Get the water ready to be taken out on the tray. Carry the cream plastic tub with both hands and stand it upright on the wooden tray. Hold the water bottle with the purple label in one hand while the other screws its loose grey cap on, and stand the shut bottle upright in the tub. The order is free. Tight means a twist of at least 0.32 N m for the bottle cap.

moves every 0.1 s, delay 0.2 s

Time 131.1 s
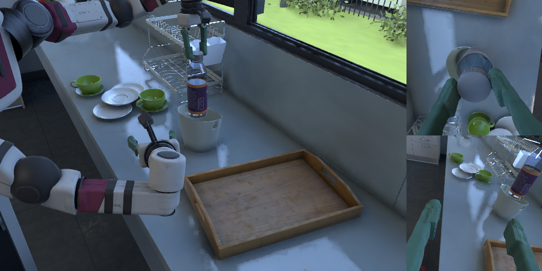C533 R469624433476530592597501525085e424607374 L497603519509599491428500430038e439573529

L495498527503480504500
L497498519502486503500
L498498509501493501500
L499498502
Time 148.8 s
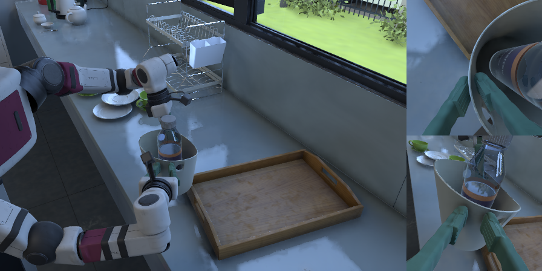C533 R478648433507525597600500493020e417650375 L484654473526595484490486402003e437631522

R523498498500510500500 L538497488499510498500
R523499499500510499500 L538497488499510498500
R523499499500510499500 L537497488500510498500
R523498500500510499500 L537496487499511499500
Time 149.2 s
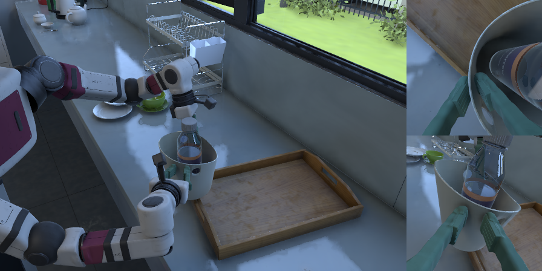C533 R489648431523525594597500477020e419649373 L501654469523595480475486404003e447632510

R523498500500510500500 L537496487499511499500
R523499500500510500500 L537497487499510498500
R523500500500510499500 L536498486499510498500
R521501501500509499500 L533499487500509499500
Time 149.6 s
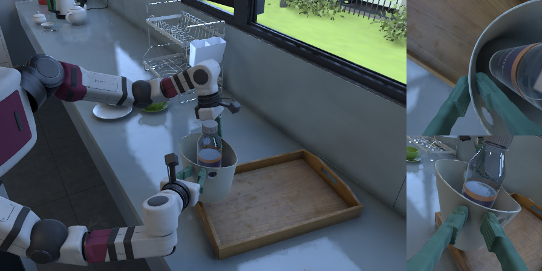C533 R499649429537525589592500461020e421646373 L518654465520595476459486410003e456627498

R517505502500507500500 L526503488500507499500
R513511502500506500500 L519509490499506498500
R507518503 L511516492499504499500
R503523504500501499500 L504521495
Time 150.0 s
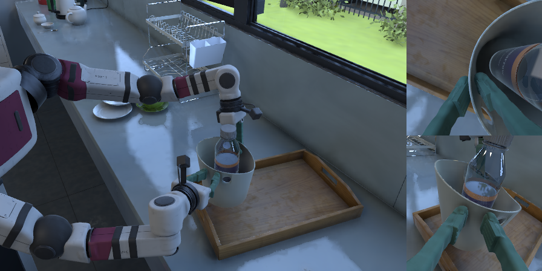C533 R507652428548525584587500450020e422645374 L530658461517595474449486415003e462617487

R501523504 L501521495
R499520504 L499519495
R498515504 L499514496
R499510504 L498509496
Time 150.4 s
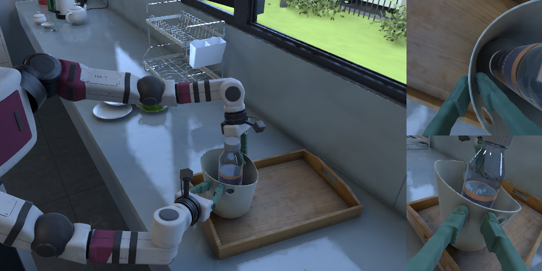C533 R508662428550524583586500449020e422645375 L531668460517595474448486416003e463618485

R499506504 L498504496
R499503504 L499501496
hold
hold
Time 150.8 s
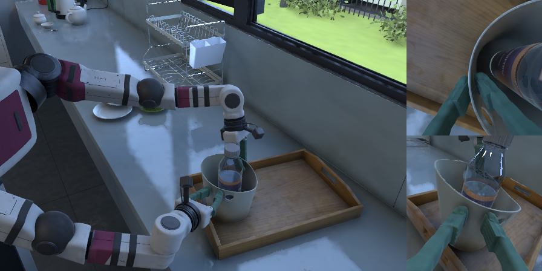C533 R508666428550524583586500449020e422644376 L531671461517595474447487416003e463619484

hold
R499500504500499501540 L499500496499500500526
hold
hold
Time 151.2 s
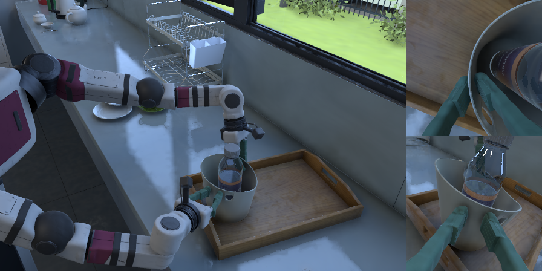C533 R508666428550524583586500449020e422644376 L531671461518595474447487416003e462619484

hold
hold
R501500502
hold
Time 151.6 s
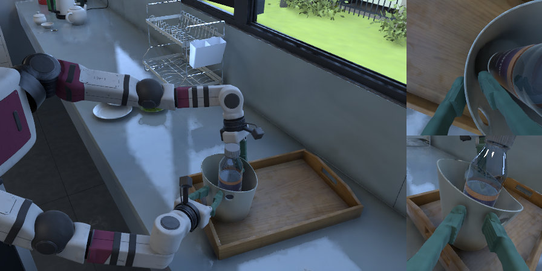C533 R508666429549524584586500449032e423644376 L531671459517595473447486416021e462619484

L500500500
hold
hold
R499500498
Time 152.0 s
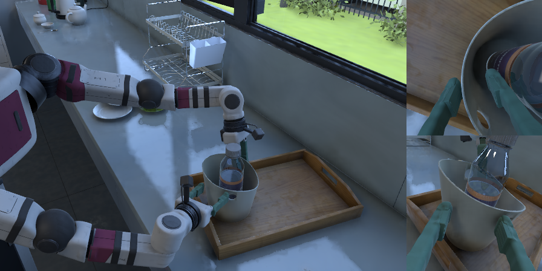C533 R508666429549525584586500450060e423643376 L531671460517595473447486416032e462620484

R497500495
R494499491
R492498488
R490497485
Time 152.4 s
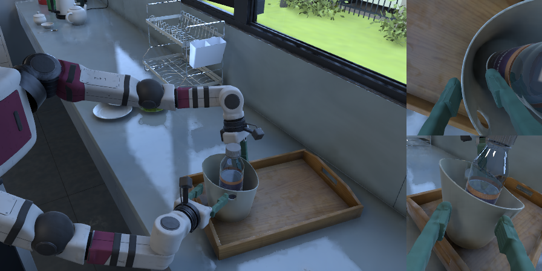C533 R507666427549525584586500450060e421646375 L531671460517595473447486416032e462619484

R486495484 L500499500
R480491485 L500496501
R473488485 L498491502
R471487486 L497485503
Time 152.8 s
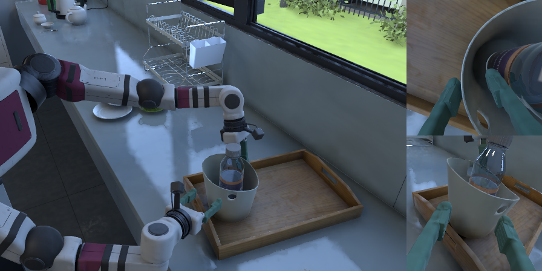C533 R501663420549525583586500449060e414653371 L531671460517595473447486416032e462619484

R475489489 L496480505
R484493493 L496476507
R494497498 L496476510
R499499500 L495478515
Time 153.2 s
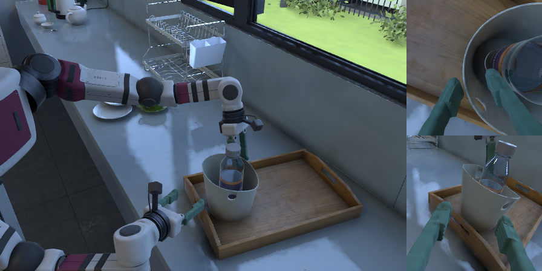C533 R491659416549525583586500449060e407660370 L530663461518595473447486416032e462619486

L494481521
L493484523
L494487519
L496492512
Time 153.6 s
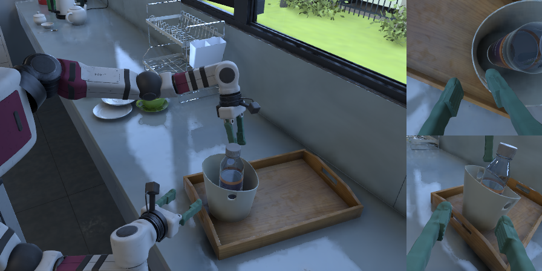C533 R490659415549525584586500450060e406660369 L527653470518595473448486416032e461617494

hold
hold
hold
R500500500 L500500500
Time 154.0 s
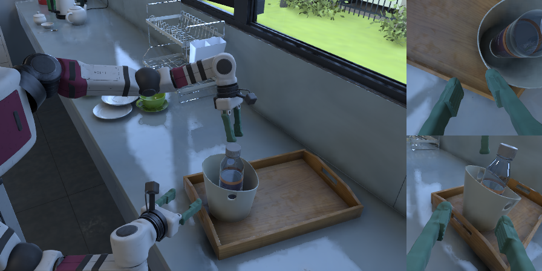C533 R490659415549525584586500450060e406660369 L526651473517595473447486416032e460616496

hold
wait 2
R501500501
hold
R500500500
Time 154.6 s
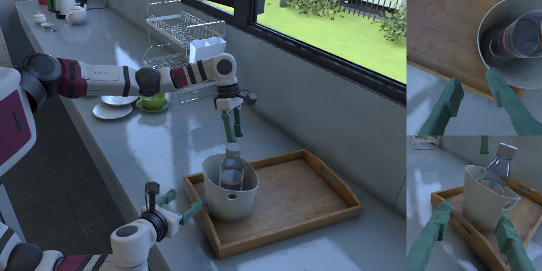C533 R490659415549525584586500450060e406660369 L527651473517595473447486416032e460616496

hold
hold
hold
hold
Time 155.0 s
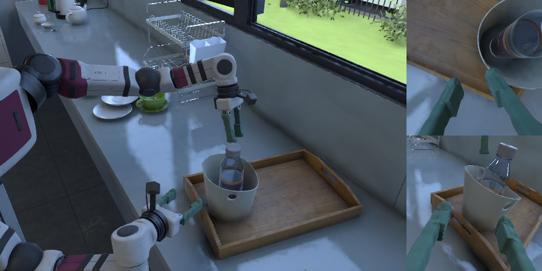C533 R490659416549525584586500450060e406660369 L527651473517595473447486416032e460616496

hold
hold
hold
hold
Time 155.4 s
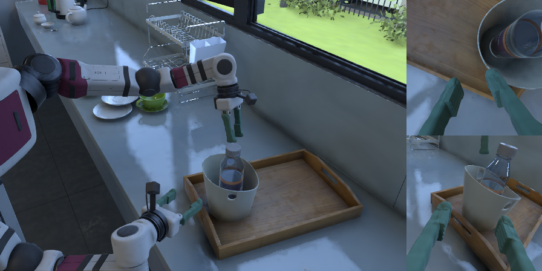C533 R490659415549525584586500450060e406660369 L527651473517595473447486416032e460616496

done
